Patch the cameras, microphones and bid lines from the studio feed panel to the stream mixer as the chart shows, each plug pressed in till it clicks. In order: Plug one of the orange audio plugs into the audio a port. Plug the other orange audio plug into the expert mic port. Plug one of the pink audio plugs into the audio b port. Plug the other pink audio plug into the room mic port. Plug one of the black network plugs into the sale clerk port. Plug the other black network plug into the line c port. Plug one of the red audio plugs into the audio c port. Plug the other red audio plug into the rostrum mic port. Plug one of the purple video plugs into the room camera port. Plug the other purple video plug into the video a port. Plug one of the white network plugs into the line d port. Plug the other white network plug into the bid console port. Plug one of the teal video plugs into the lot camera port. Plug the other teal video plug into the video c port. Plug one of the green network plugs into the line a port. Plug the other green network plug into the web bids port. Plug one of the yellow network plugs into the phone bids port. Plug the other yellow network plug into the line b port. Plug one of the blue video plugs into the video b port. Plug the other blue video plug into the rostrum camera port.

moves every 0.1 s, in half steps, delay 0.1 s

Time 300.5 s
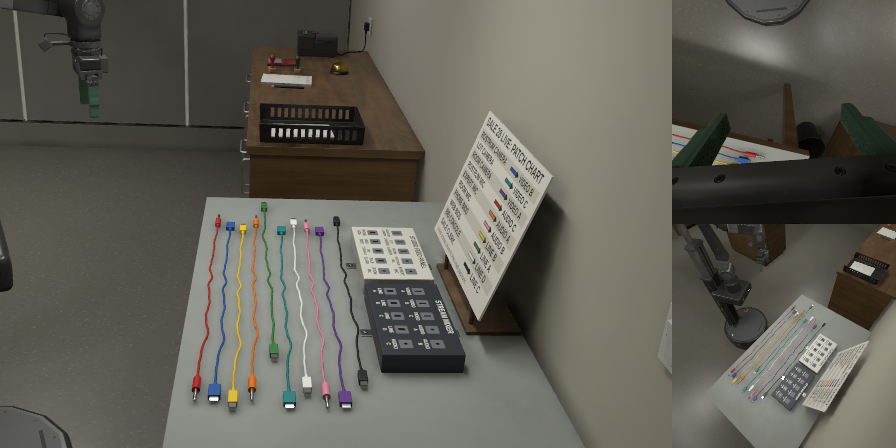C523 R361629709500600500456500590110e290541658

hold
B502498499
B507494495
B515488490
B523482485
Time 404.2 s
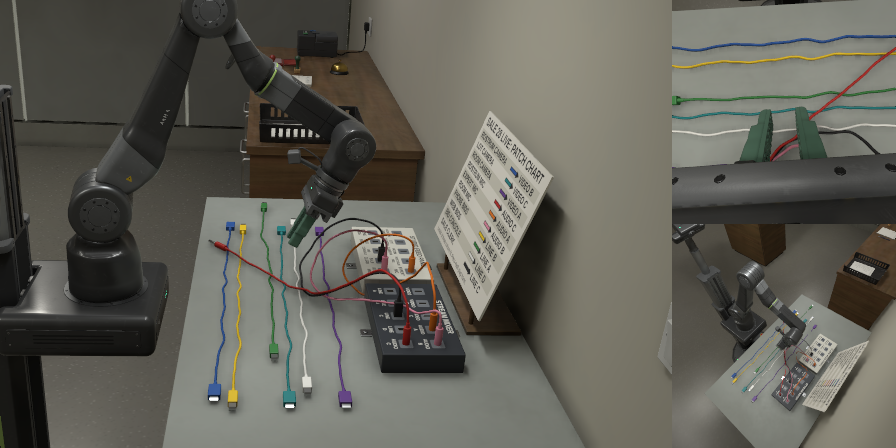C523 R482666623450586495492501600022e442553627

R421516608506562529500
R422514610510562529500
R424514610512560527500
R433518605514558525500
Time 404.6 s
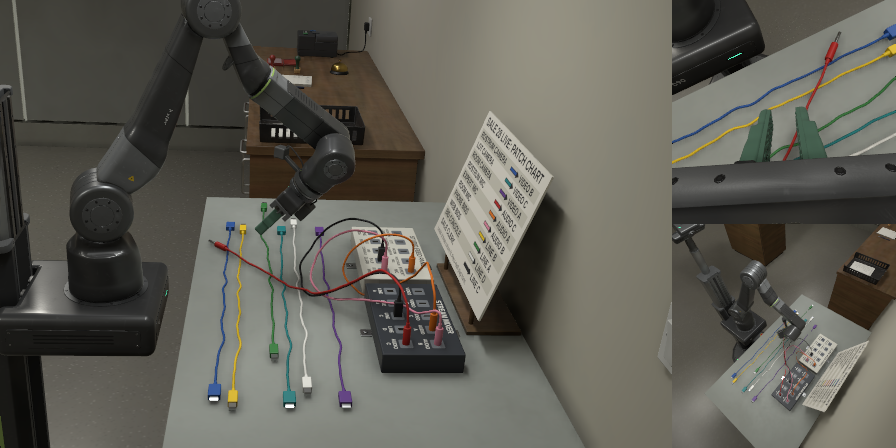C523 R465670647437574523536501593022e442554630

R440524593516552521500
R456542567513536513500
R475558540507520507500
R488554521
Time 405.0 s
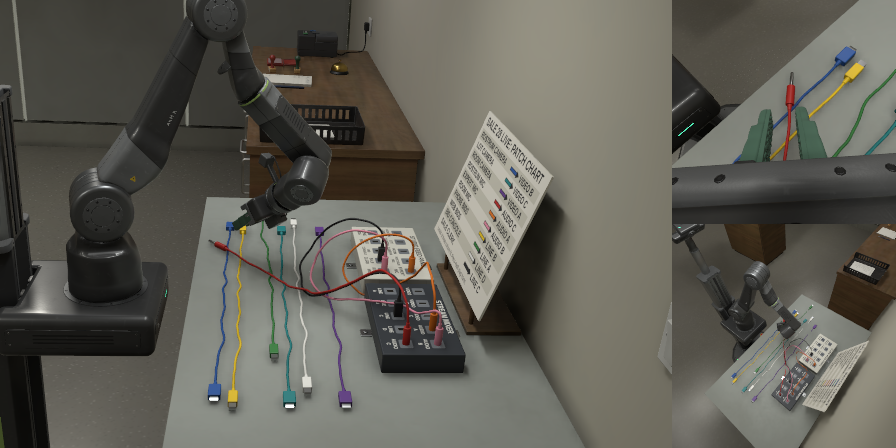C523 R453678664439563548562501578022e445556633

R495538510
R496518504
hold
hold
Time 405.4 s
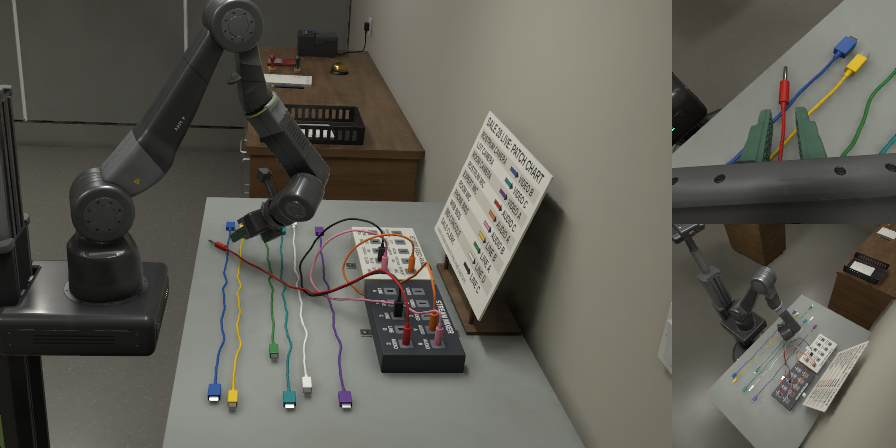C523 R452685666440562550564501577022e452561636

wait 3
R500500496
hold
hold
R498498500
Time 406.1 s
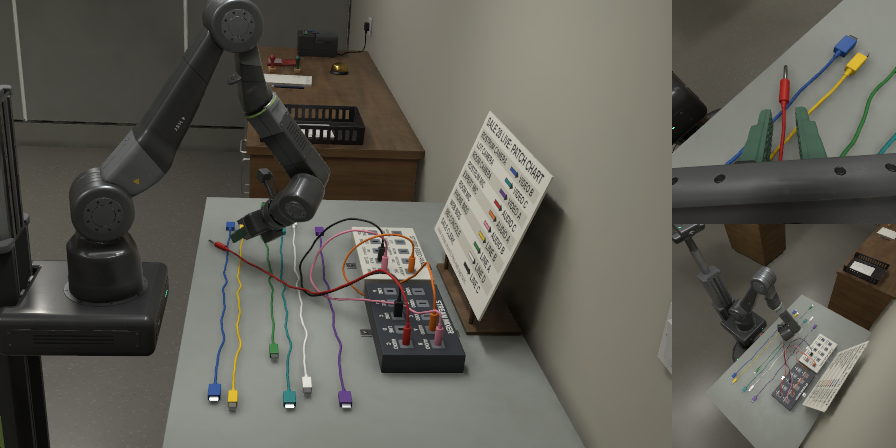C523 R452685665440562550564501577022e452561636

hold
R496500500502502500500
R492502505
R485506511500504500500
R472514520500510500500
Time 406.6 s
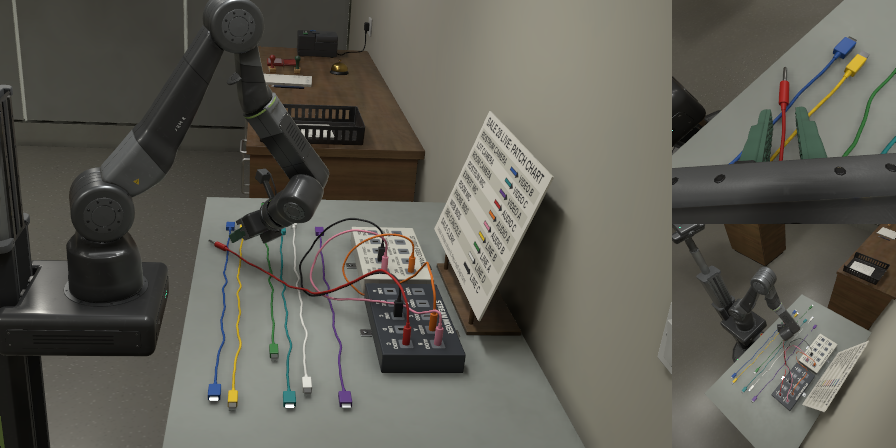C523 R451685666440562551565500576022e452561636

R461520529502514500500
R461524529502512500500
R468524525500508500500
R478524518500504500500
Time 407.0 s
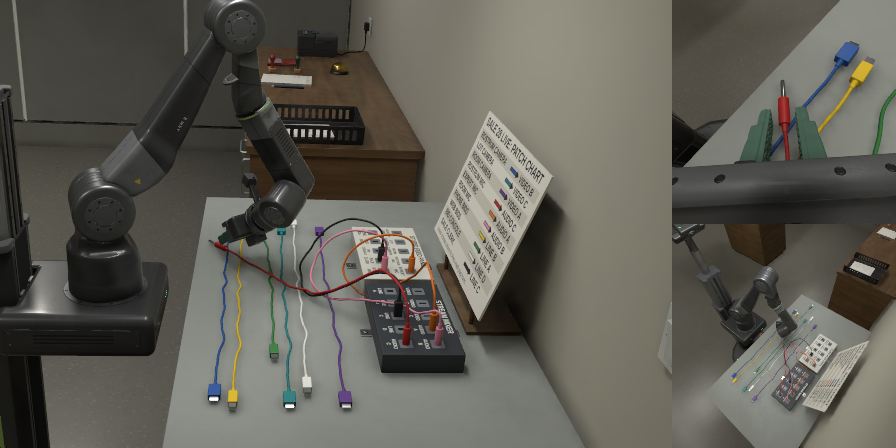C523 R444690672444561556571500570022e452562639

R485522513500502500500
R489516507
R494510503
R496504502
